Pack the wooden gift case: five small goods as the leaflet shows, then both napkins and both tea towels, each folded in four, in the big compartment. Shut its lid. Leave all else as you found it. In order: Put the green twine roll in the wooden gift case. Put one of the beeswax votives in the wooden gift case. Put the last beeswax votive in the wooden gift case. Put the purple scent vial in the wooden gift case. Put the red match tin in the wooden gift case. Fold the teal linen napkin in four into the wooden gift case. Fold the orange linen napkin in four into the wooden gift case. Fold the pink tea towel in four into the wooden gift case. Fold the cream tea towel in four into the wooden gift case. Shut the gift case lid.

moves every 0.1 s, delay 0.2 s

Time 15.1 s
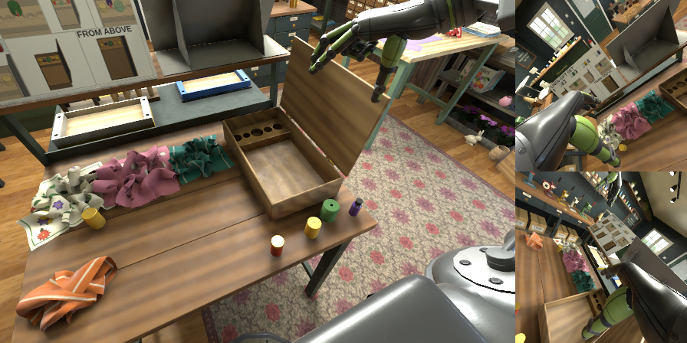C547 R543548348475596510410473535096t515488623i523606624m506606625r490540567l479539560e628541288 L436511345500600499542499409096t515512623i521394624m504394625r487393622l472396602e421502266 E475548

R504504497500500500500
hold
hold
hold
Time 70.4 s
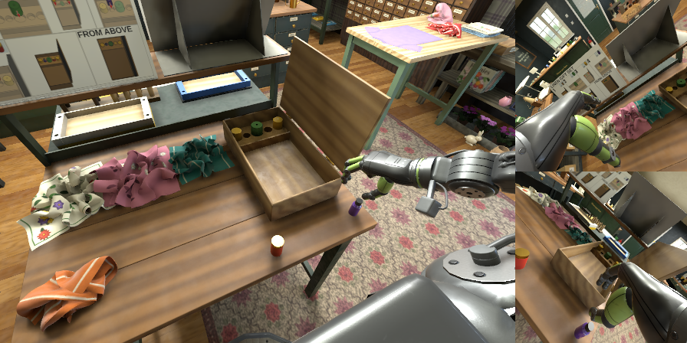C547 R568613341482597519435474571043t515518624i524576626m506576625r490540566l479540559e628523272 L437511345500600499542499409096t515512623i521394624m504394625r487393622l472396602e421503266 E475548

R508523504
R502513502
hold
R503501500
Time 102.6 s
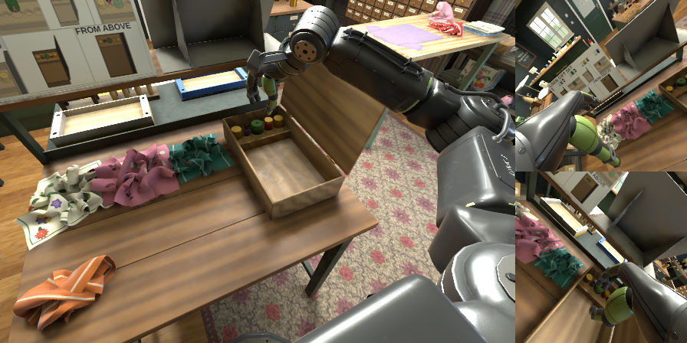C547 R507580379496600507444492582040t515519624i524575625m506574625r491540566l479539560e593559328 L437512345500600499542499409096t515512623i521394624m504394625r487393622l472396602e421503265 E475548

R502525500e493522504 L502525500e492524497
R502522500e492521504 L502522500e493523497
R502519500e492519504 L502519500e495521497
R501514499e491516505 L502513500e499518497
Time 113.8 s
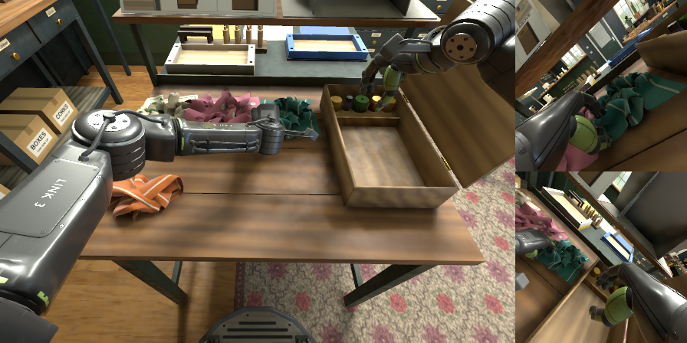C552 R569578365499600508484492598040t515519624i524575625m506574625r491540566l479539560e625558283 L515623388500591542499542409036t515478624i524427625m507427625r491460566l479461560e451564314 E500552

L501502491t500504501
L501502491
L501502490t500505501
L500502490t500506501
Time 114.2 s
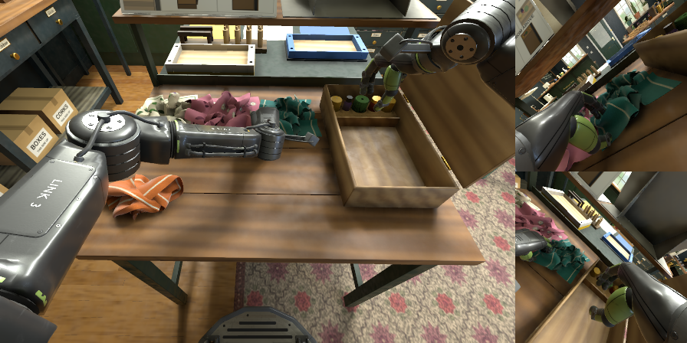C552 R569578365499600508484492598040t515519624i524575625m506574625r491540566l479539560e625558283 L514623385500591542499542409035t515477624i524427625m507427625r491460566l479461560e449564314 E500552

L500502489
L500503490t499507501
L501503492
L501502494
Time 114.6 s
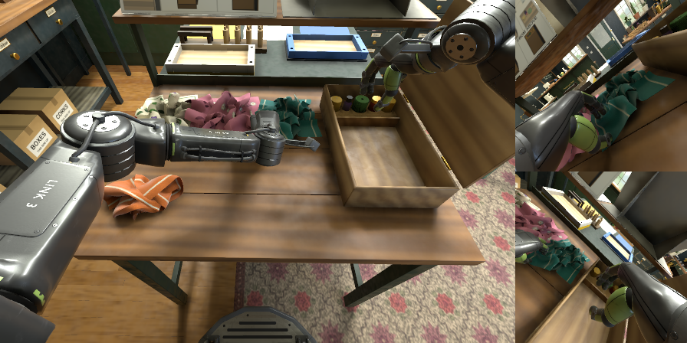C552 R569578365499600508484492598040t515519624i524575625m506574625r491540566l479539560e625558283 L514623381500591542499542409036t515478624i524427625m507427625r491460566l479461560e447564314 E500552

L501503496t499508500
hold
hold
hold
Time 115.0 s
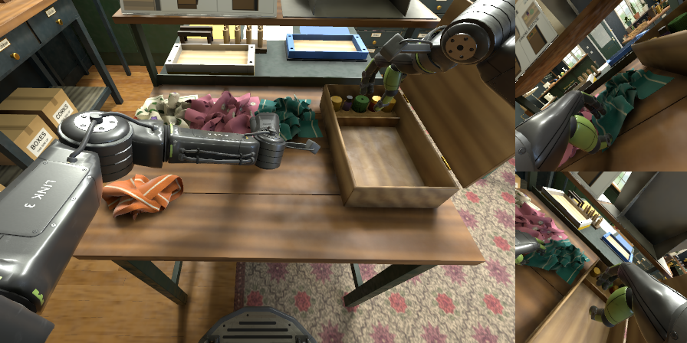C552 R569578365499600508484492598040t515519624i524575625m506574625r491540566l479539560e625558283 L514623379500591542499542409036t515478624i524427625m507427625r491460566l479461560e446565314 E500552

L501503499498501500500t500505501
L501503499495501500500t501492499i500505499m499505498r500500499l500500499
L501503500492500500500t502481496i499510498m499510497r500500497l500500497
L501503502490500500500t502474492i499513497m499513496
L501502502489500500500t501483495i499509498m500509498r500500497l501500497
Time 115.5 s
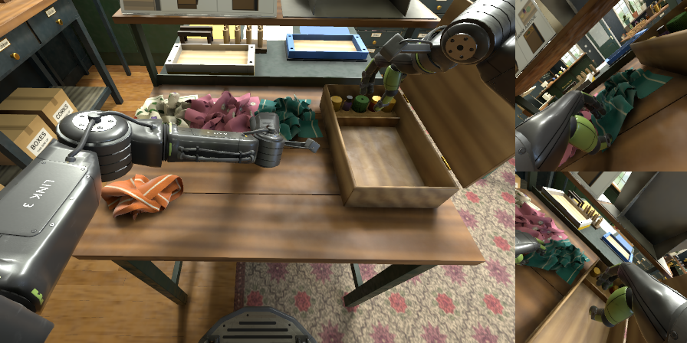C552 R569578365499600508484492598040t515519624i524575625m506574625r491540566l479539560e625558283 L514623379500592539499539408034t515477624i524428625m506428625r491460566l479461559e446564314 E500552

L501501501488500500500t499515504i501493502m501493503r499500502l500500502
L501501501489501500500i501490503l500500502
L501501501493501500500r500500502
Lr500500501l500500501
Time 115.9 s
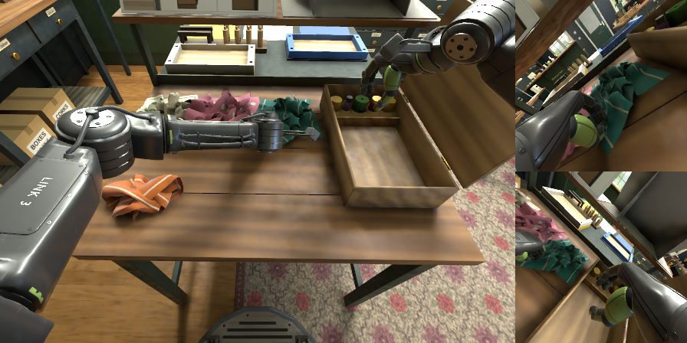C552 R569578365499600508484492598040t515519624i524575625m506574625r491540566l479539560e625558283 L514624379500597523499523403006t516459620i523438623m506438623r490460563l479461557e447562314 E500552

Lt499504501
L501500499t500497501i500503500m500503500
L501501499t500495500i500505500m500505500
L501503500t500494500i500506500m500505500
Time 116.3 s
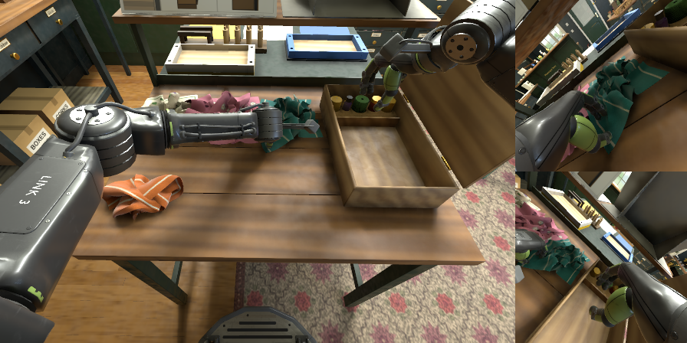C552 R569578365499600508484492598040t515519624i524575625m506574625r491540566l479539560e625558283 L514624379501599517498517401030t515475624i524430626m507430625r490460566l479461559e448562314 E500552

Lt500494500i500506500m500505500
Li500506500m500505500
L501503500t500496500i500506500m500505500
Lt500495500i500506500m500506500
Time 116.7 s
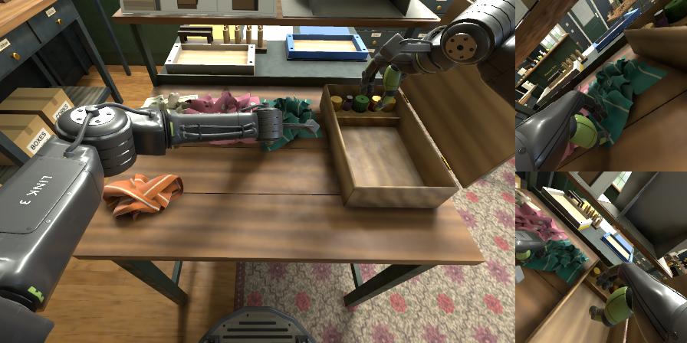C552 R569578365499600508484492598040t515519624i524575625m506574625r491540566l479539560e625558283 L514624379501599517498517402018t515469625i524436626m507435625r490460566l478461559e448562314 E500552

Lt500495500i500506500m500506500
L500503499t500495500i500506500m500506500
Lt500495500i500507500m500506500
L500503500t500495500i500507499m500506500
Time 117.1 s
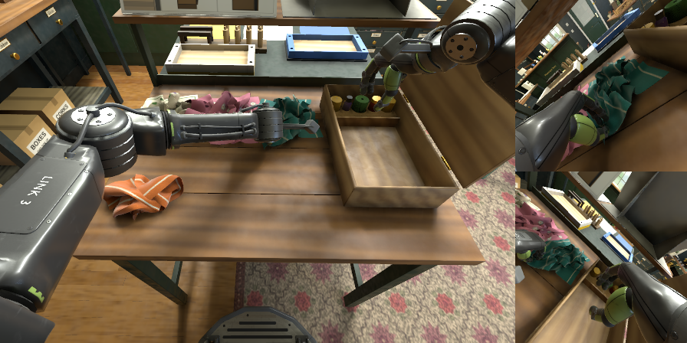C552 R569578365499600508484492598040t515519624i524575625m506574625r491540566l479539560e625558283 L514625379501599517498517402005t515463625i524443626m507442626r490460566l478461559e448562314 E500552

L501503500t500494499i500507498m500506499
L501503500t500494499m499506499
hold
Lt501492497i498503499m499505498
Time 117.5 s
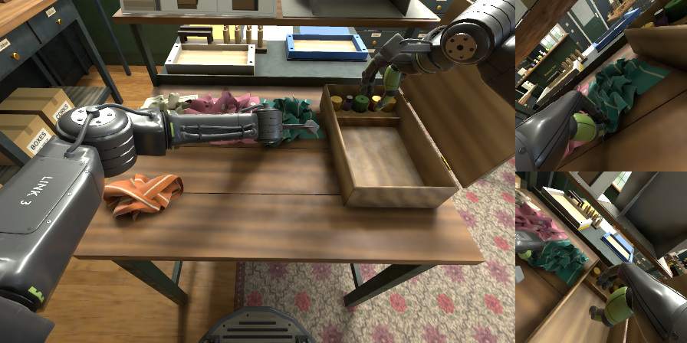C552 R569578365499600508484492598040t515519624i524575625m506574625r491540566l479539560e625558283 L514625379501599517498517402000t515459625i524450625m507449626r490460566l478461559e448562314 E500552

Lt502481492i496509497m499510494r500500498l501499498
Lt504471486i494514494m498515491r500500497
L501503500t504471485i495515493m498514491r500500497l501500497
L501503499r500500497l501500498
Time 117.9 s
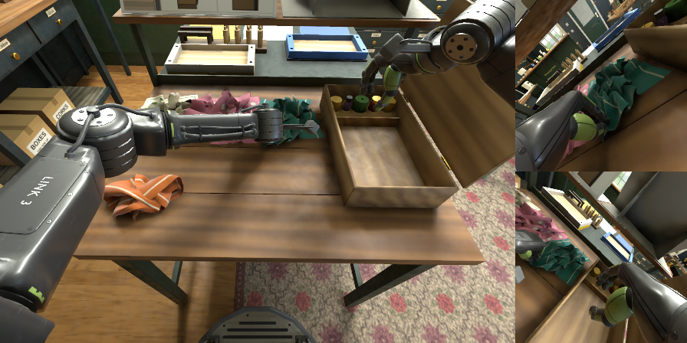C552 R569578365499600508484492598040t515519624i524575625m506574625r491540566l479539560e625558283 L514625379501599517498517402000t515456624i524451625m506452626r490460565l479461559e448562314 E500552

Lt503473486r500500497l500500498
L500503499r500500497l500500498
Li497517492r500500497l500500498
Lr500499497l500499498
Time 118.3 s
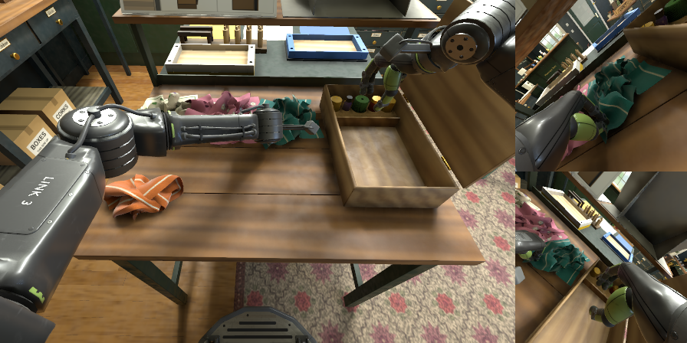C552 R569578365499600508484492598040t515519624i524575625m506574625r491540566l479539560e625558283 L514625379501598517498517402000t515454623i522450626m506453624r490460562l479460556e448563314 E500552

Ll500499498
Lr500499498l500499498
Li495515493r500499498
Ll500499499
Lr500499499l500499499
Li494512494r499498499
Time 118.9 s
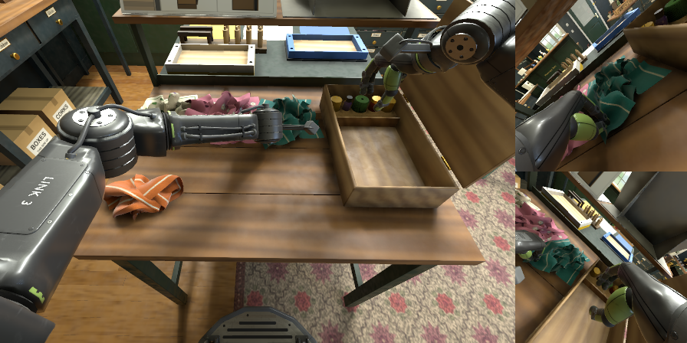C552 R569578365499600508484492598040t515519624i524575625m506574625r491540566l479539560e625558283 L514625379501598517498517402000t515453623i524452625m506453625r490459557l478459552e448563314 E500552

L501501499499500500500
L501499500497500500500i494513494
L500496501495500500500
L501492501493500500500
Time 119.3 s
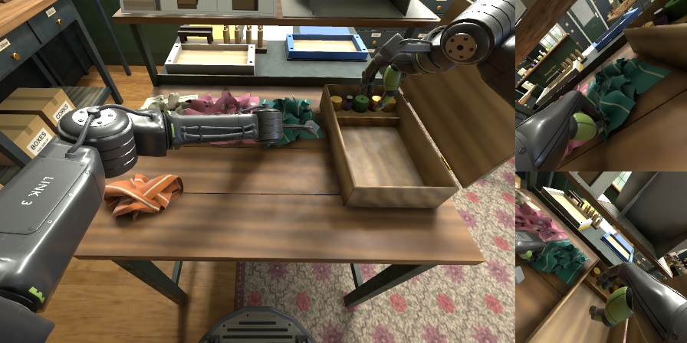C552 R569578365499600508484492598040t515519624i524575625m506574625r491540566l479539560e625558283 L514625379501599517498517401000t515452623i523451625m506453625r490457556l478458551e448562314 E500552

L501490500493499501500
L501490500493499501500
L501492500493500500500
L502494500495500500500t499505502i499497501m500497501
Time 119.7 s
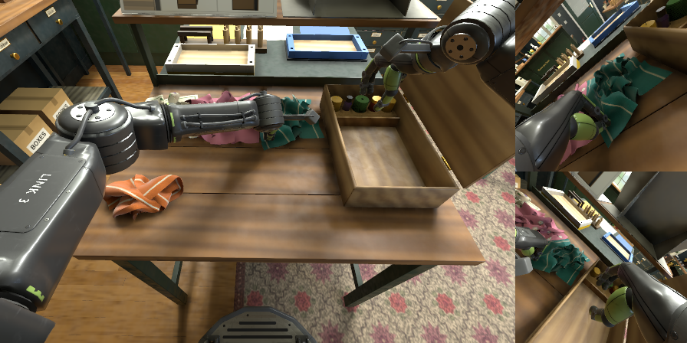C552 R569578365499600508484492598040t515519624i524575625m506574625r491540566l479539560e625558283 L514623379500600508499508400000t516452623i525454624m506453625r490457556l478458551e449560315 E500552

L502496500497500500500i499496501r500501504l501501503
Lt499504501r500502506l501502506
Li499499500r500502507l501502506
Lt500502500m500499500r500501505l500501505
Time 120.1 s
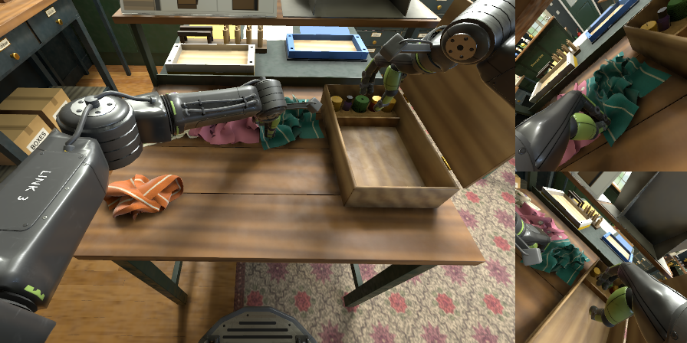C552 R569578365499600508484492598040t515519624i524575625m506574625r491540566l479539560e625558283 L514620379500600500499500400000t515454624i525451625m506451625r490457557l478459551e451558315 E500552

Lt501501500i500499500
Lt501502499i501498500
L500501499m499498500l501500500
Lt500502500m499498501
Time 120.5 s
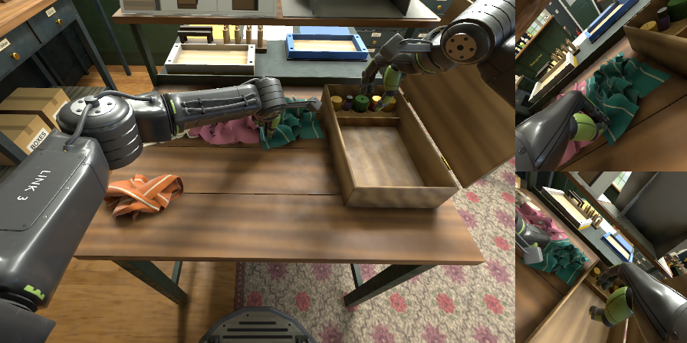C552 R569578365499600508484492598040t515519624i524575625m506574625r491540566l479539560e625558283 L514619379500600500499500400000t515454623i524451625m506451625r490459564l478461558e451558315 E500552

L500501500t500499499i501498500m499499500r500500499l501500499
Lm500499501r500500498l500500498
Lt500500499r500500497l500500498
Lm500498501l500500498
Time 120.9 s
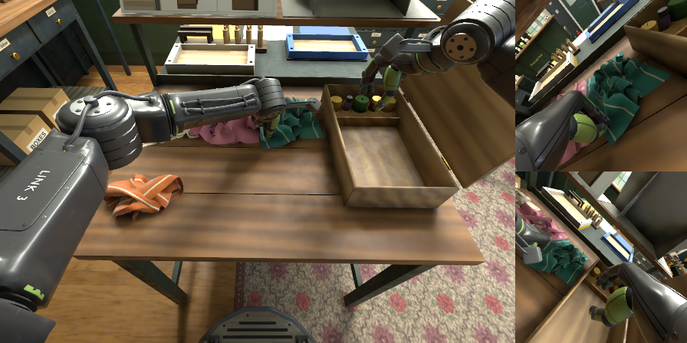C552 R569578365499600508484492598040t515519624i524575625m506574625r491540566l479539560e625558283 L514620379500600500499500400000t515455622i524452625m505451625r490459564l479461558e450558315 E500552

Lt500502500i502494502m499497501
Lt499510502i503488503m500489503r500500501l501500500
Lt499524502i503479503m499479503r500500502l500500502
Lt499528501i501475500m501477501
Lt500520500i500480500m501483499r500500502l500500502
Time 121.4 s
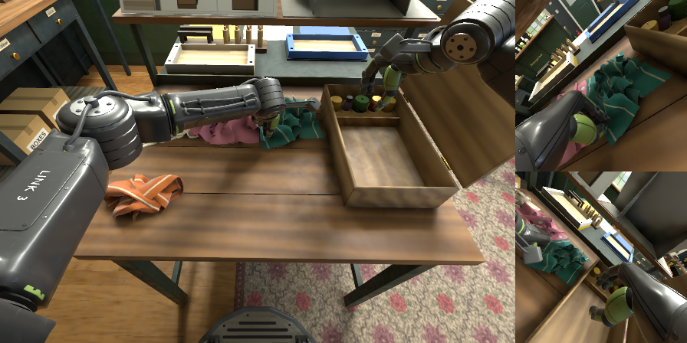C552 R569578365499600508484492598040t515519624i524575625m506574625r491540566l479539560e625558283 L514620379500600500499500400000t514458622i526447626m504447626r490459562l479461556e451558315 E500552

Lt501509500i499488498m501490499r500500502l500500502
Li498495498m501496499r500500502
Li498499498r500500502
hold
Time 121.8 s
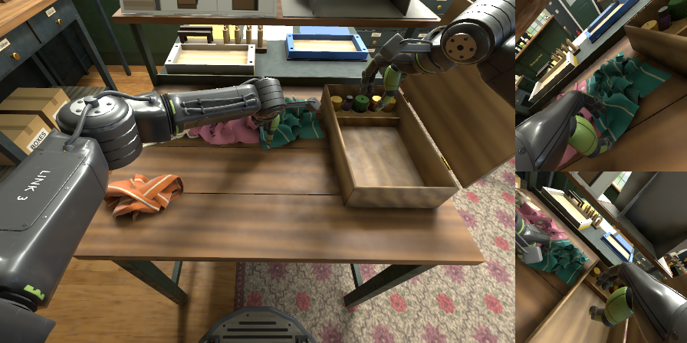C552 R569578365499600508484492598040t515519624i524575625m506574625r491540566l479539560e625558283 L514620379500600500499500400046t514484624i526423627m505423626r490460564l478461559e451558315 E500552

Lm500501500l501500500
Lt500499500
Lt501498501i499501500
L501500500
Lm501500499
L502499500
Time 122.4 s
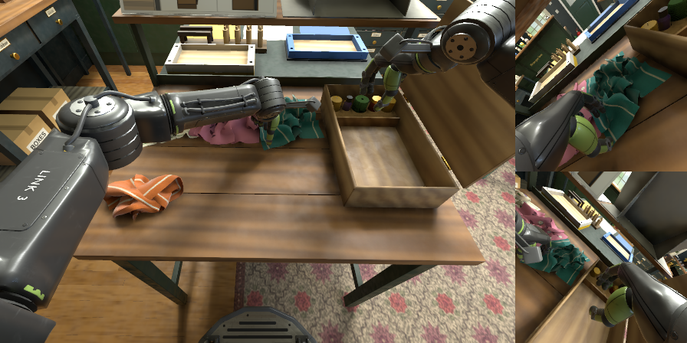C552 R569578365499600508484492598040t515519624i524575625m506574625r491540566l479539560e625558283 L514620379500600500499500400046t515484624i524423625m506423626r490460566l479461559e451558315 E500552

hold
hold
L501500500499500500500
hold
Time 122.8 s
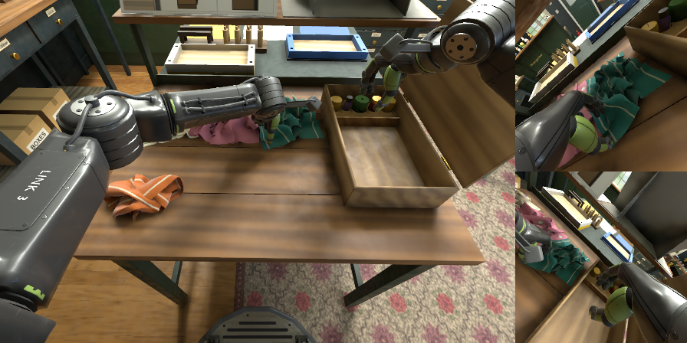C552 R569578365499600508484492598040t515519624i524575625m506574625r491540566l479539560e625558283 L514619380500600500499500400045t515483625i524423625m507423625r490460566l479461559e451558315 E500552

L502500499
L502500499
hold
L501500500
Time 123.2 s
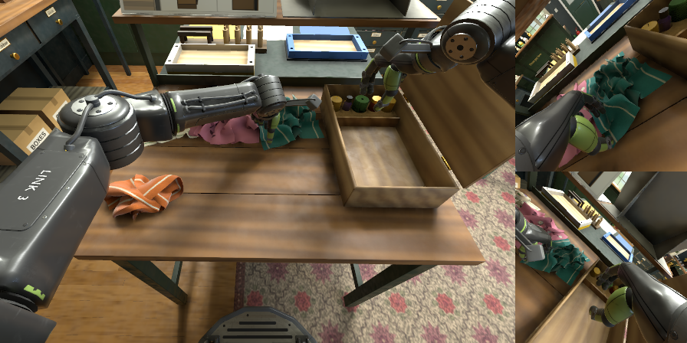C552 R569578365499600508484492598040t515519624i524575625m506574625r491540566l479539560e625558283 L514619380500600499499499400045t515483625i524423625m507423625r490460566l479461559e451558315 E500552

hold
L502500500
hold
L501500499
hold
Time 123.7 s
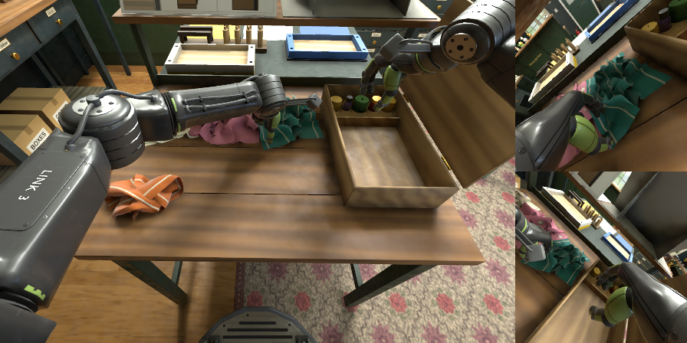C552 R569578365499600508484492598040t515519624i524575625m506574625r491540566l479539560e625558283 L514619380500600499499499400045t515483625i524423625m507423625r490460566l479461559e452558315 E500552

hold
L501502500t500495500i500505500m500505500
L501504500
L501507500t500495500i500505500m500505500
L501509500t500496499m500501500
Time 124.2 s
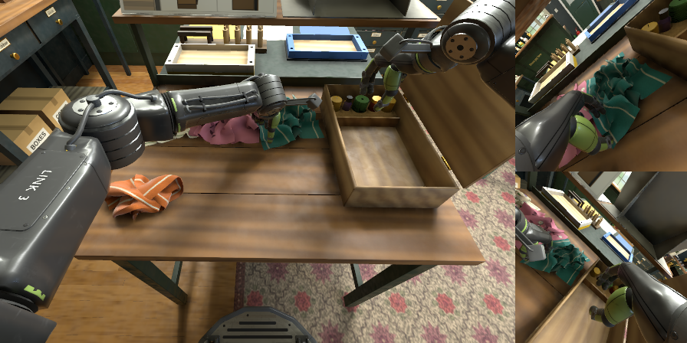C552 R569578365499600508484492598040t515519624i524575625m506574625r491540566l479539560e625558283 L514619380500600499499499400040t515480625i524426626m507425625r490460566l479461559e452558315 E500552

L501509500t500490498i500505499m500504499r500500498l500500498
L501509499t499500500i501500500m500501500r500501500l500501500
L500507500499500501500i500499500r500500501l500500501
L500505500t500505501r500500501l500500501
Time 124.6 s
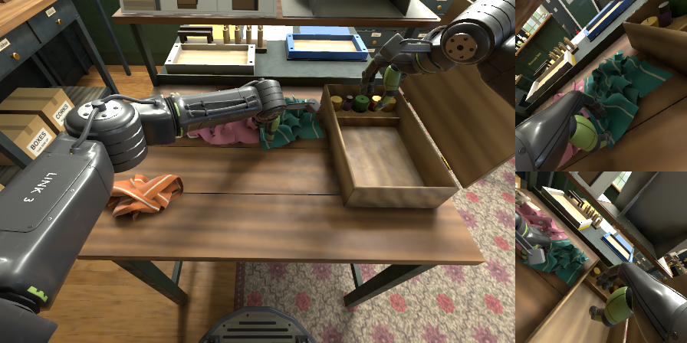C552 R569578365499600508484492598040t515519624i524575625m506574625r491540566l479539560e625558283 L514622381500600499499499400027t515473624i524431625m507430625r490460565l479461558e452560315 E500552

hold
L501502499
hold
hold
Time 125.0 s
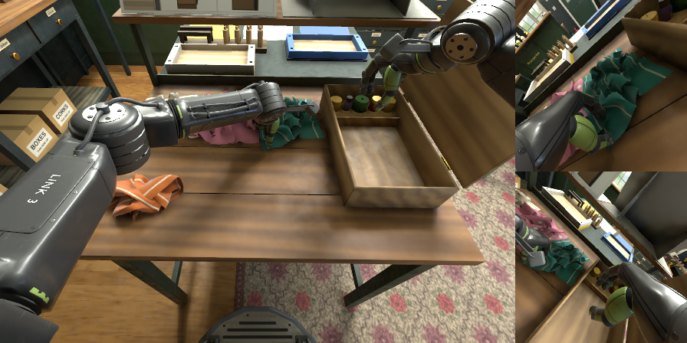C552 R569578365499600508484492598040t515519624i524575625m506574625r491540566l479539560e625558283 L514624381499600498499498400032t515477625i524429625m507429625r490460566l478461560e453561314 E500552

hold
L501501499
L501503499
L501504499
L501504499
L501504499
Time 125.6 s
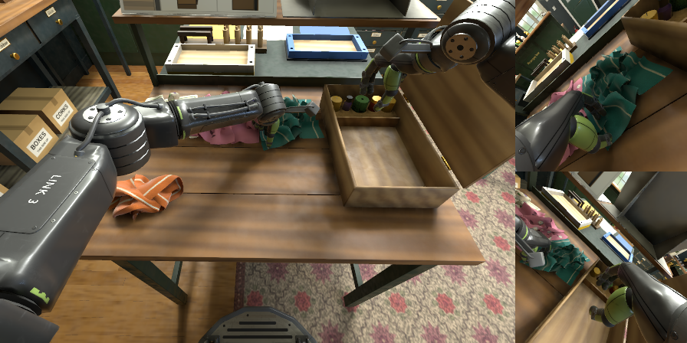C552 R569578365499600508484492598040t515519624i524575625m506574625r491540566l479539560e625558283 L514625381499600498499498400033t515477625i524430625m507429625r490460566l478461560e453561314 E500552

L501504499
L501504499500500500500
L501505499
Li501499501
Li501498501
hold
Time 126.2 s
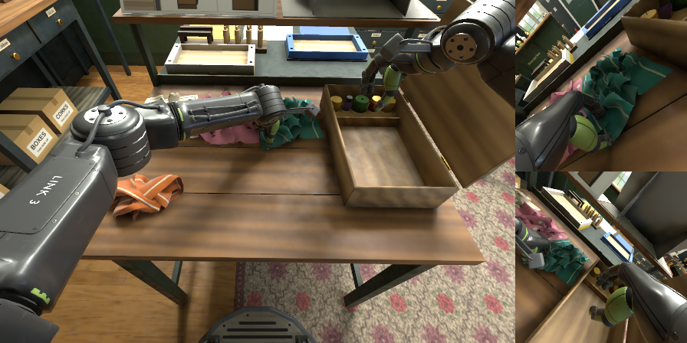C552 R569578365499600508484492598040t515519624i524575625m506574625r491540566l479539560e625558283 L514625381500600499499499400032t515477625i523430625m507429625r490460566l478461560e453562315 E500552

hold
L501505498500500500500i500497501
L501505498501500500500
hold
Li501497500
Li501497500
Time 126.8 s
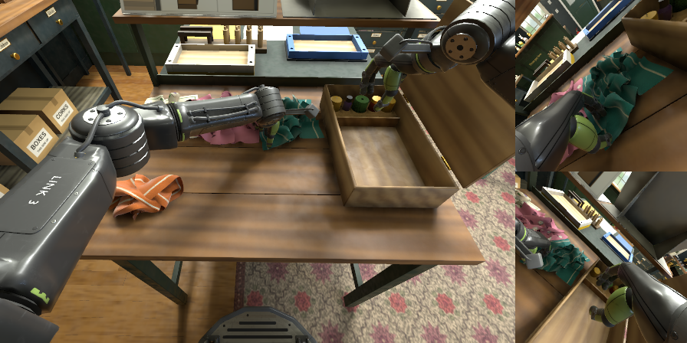C552 R569578365499600508484492598040t515519624i524575625m506574625r491540566l479539560e625558283 L514625381500600500499500400032t515477625i524430626m507429625r490460566l478461560e453562315 E500552

hold
Li500497500
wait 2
Li500499501
hold
Lt500495500i500504500m500504500
Li500506500
Lt500494500i500506500m500504501
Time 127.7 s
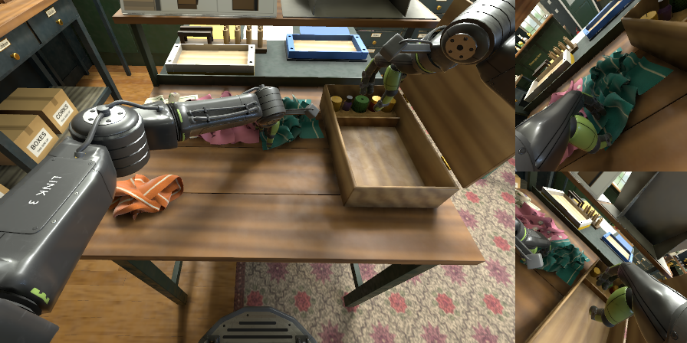C552 R569578365499600508484492598040t515519624i524575625m506574625r491540566l479539560e625558283 L514625381500600500499500400033t515477625i524428626m507430625r490460566l478461560e453562315 E500552

Lt501494500i500506500m500504501
Lt501495500i500506500m500505500
Lt500495500i500507500m500506500
Lt500494500i500507500m500506500
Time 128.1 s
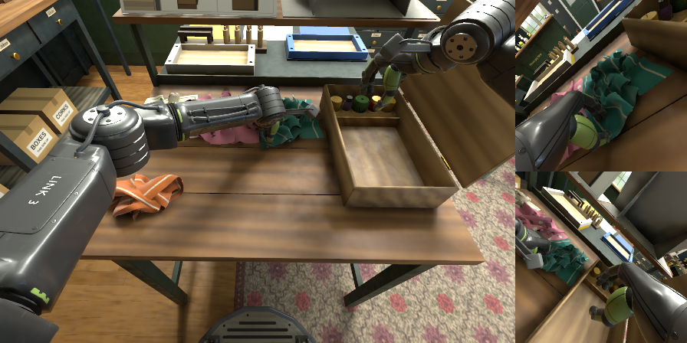C552 R569578365499600508484492598040t515519624i524575625m506574625r491540566l479539560e625558283 L514625381500600500499500400022t515472625i524435626m507435626r490460566l478461560e453562315 E500552

Lt500494500i500507500m500506500
L500506498500500501500t500493499i499507499m500506499
Lt501492499i499508499m500506499
L500505499t501492499i500507499m500506499
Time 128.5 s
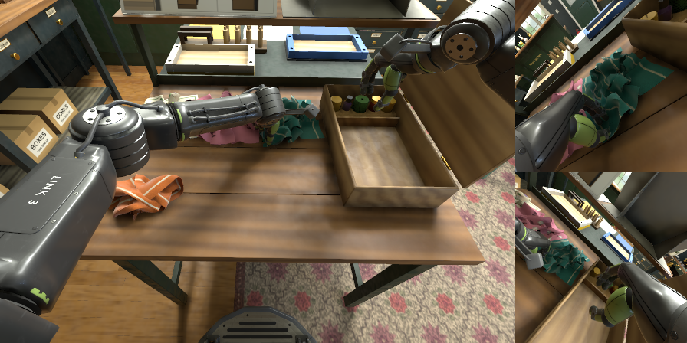C552 R569578365499600508484492598040t515519624i524575625m506574625r491540566l479539560e625558283 L514625381500600500499500400011t514468625i524442626m507442626r490460566l478461560e453562315 E500552

L500505500500500500500i500505500m500505500
Lt500492499i500505499m500505500
Lt500492499m500505500
Lt500493499i500503499
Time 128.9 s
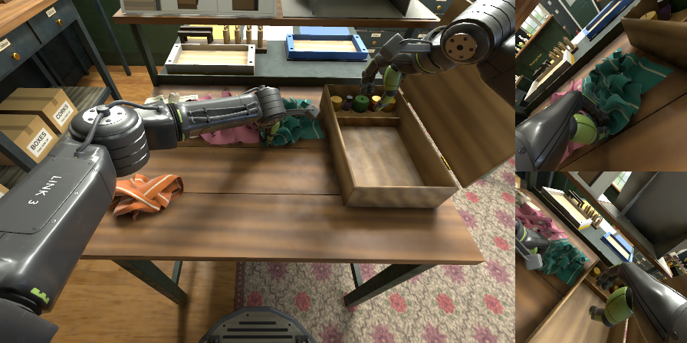C552 R569578366499600508484492598040t515519624i524575625m506574625r491540566l479539560e625558283 L514625381500600500499500400000t515463625i524450626m507449625r490460566l478461560e453562315 E500552

Lt500492499m499500500
Lt500493499i499501500m499502500
Lt501486495i498504498m499507497r500500499l500500499
Lt503475489i496510496m499513494r500500497l501500497
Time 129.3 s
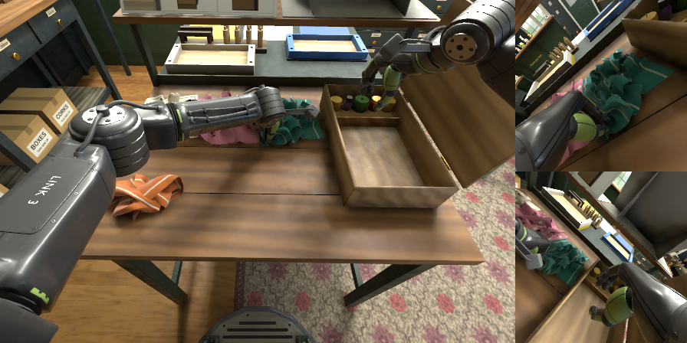C552 R569578365499600508484492598040t515519624i524575625m506574625r491540566l479539560e625558283 L514625381500600501498501400000t515460626i525452625m506450626r490460566l478461560e452562315 E500552

Lt504468484i495514494m498516491
Lr500500497l501499497
Lr500500497
Lr500500497l500500498
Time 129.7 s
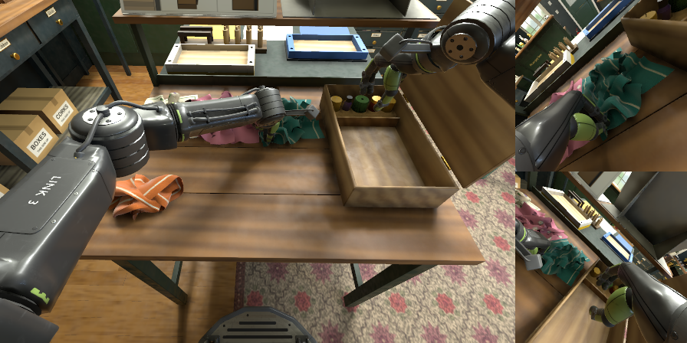C552 R569578365499600508484492598040t515519624i524575625m506574625r491540566l479539560e625558283 L514625381500600500499500400000t514455624i524454624m505455624r490460563l479461557e452562315 E500552

L501505499r500500497l500500498
Ll500500498
Lr500499497l500499498
Ll500499498
Lr500499498l500499498
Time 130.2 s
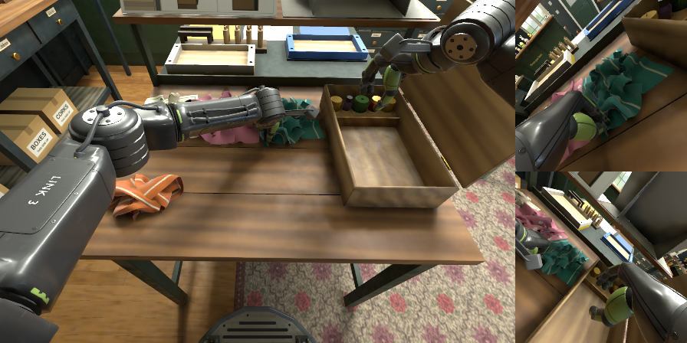C552 R569578366499600508484492598040t515519624i524575625m506574625r491540566l479539560e625558283 L514625381500600501499501400000t515455624i524454624m506455625r490460560l479460554e452562315 E500552

Lr500499498
L501504499l500499499
L502501499r500499499
L501497498r499498499
L501491497
